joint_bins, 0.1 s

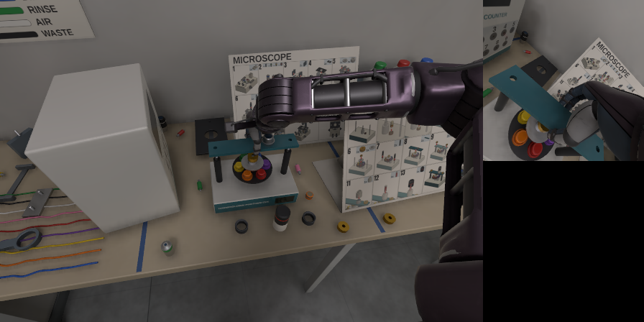R joints 105 46 -109 117 59 -69 82, 518 -132 180, 0 0 -100, 100 -5 0, 38, tips 13 14 104, 20 64 106, 6 64 105, -9 36 47, -18 35 43. Torso joints 645. Base. Head -12 48. Camera 129 -19 564, 65 -14 -74, -21 -98 0

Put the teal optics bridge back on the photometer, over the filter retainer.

127 128 128 128 127 129 128 75 128 128 128 128 128 128 128 128 128 128 128 128 128 128 128 128 128 128 128 128 128
